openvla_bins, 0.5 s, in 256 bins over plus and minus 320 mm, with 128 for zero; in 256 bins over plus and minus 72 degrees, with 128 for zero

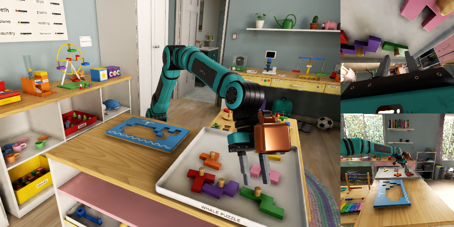R 220 168 543, 6 97 -25, 99 -3 13, 40. Base. Camera 400, 2 -93 -37

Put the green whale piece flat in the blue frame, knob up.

128 132 127 128 128 128 93 128 128 128
